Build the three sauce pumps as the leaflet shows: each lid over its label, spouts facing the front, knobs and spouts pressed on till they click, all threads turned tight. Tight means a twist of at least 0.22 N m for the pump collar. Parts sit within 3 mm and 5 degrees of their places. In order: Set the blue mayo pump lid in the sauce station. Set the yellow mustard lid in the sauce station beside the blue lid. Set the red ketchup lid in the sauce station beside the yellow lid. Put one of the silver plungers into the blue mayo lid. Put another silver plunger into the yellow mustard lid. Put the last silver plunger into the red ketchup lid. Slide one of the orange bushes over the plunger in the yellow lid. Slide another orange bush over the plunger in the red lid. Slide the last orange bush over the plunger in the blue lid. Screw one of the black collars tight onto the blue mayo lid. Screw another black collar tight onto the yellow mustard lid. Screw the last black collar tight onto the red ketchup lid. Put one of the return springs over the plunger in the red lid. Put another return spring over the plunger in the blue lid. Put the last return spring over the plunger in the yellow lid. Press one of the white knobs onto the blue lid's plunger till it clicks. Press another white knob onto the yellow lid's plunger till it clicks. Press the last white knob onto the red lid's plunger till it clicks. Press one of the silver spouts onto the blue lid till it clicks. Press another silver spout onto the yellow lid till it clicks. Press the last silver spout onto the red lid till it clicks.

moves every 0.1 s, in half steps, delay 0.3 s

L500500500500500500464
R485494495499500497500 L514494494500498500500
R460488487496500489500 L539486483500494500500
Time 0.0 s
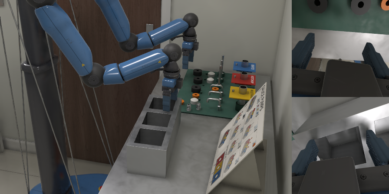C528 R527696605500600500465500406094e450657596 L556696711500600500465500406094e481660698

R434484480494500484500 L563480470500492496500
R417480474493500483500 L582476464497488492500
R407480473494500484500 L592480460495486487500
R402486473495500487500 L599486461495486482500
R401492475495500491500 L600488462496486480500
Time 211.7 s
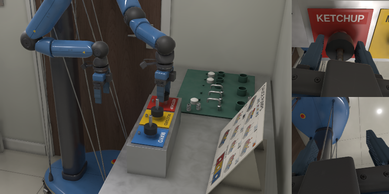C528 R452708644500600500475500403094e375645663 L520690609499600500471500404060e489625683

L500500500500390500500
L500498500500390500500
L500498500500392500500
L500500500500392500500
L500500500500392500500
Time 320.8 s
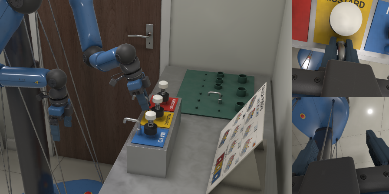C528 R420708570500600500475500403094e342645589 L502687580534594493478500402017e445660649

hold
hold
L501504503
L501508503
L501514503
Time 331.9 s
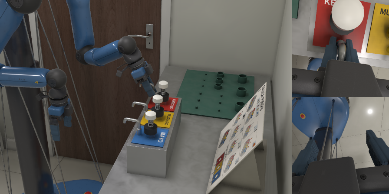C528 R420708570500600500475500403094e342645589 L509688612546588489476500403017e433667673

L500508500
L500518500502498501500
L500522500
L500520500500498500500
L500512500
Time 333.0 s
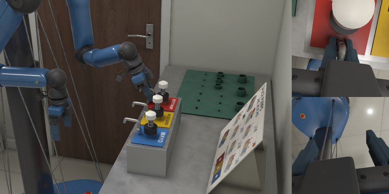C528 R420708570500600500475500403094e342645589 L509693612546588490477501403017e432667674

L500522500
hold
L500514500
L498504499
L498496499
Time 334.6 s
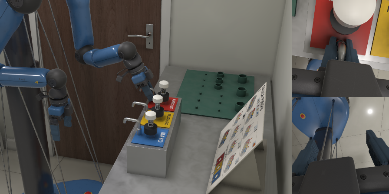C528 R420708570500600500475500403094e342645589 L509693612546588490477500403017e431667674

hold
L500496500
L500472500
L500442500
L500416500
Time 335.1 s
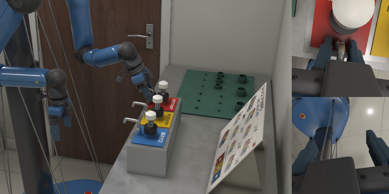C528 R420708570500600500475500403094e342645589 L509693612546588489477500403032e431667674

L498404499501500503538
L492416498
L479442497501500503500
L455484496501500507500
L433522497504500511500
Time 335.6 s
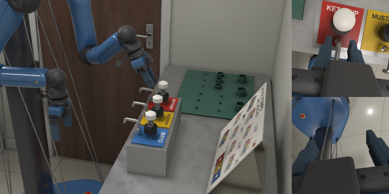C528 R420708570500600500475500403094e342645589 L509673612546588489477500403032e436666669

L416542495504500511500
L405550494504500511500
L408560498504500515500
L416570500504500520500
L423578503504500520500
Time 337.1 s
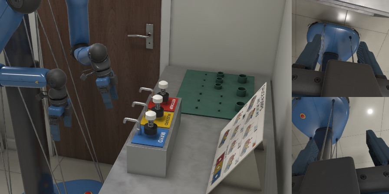C528 R420708570500600500475500403094e342645589 L466699613522597495477500403070e424667686

hold
hold
hold
hold
hold
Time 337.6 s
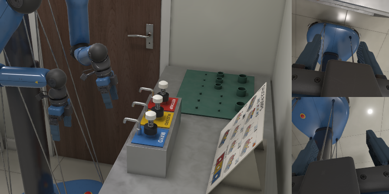C528 R420708570500600500475500403094e342645589 L466699613522597495477500403070e424667685

hold
hold
hold
hold
hold
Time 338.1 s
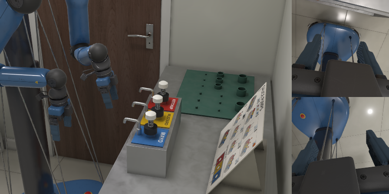C528 R420708570500600500475500403094e342645589 L466699613522597495477500403070e424667685

done
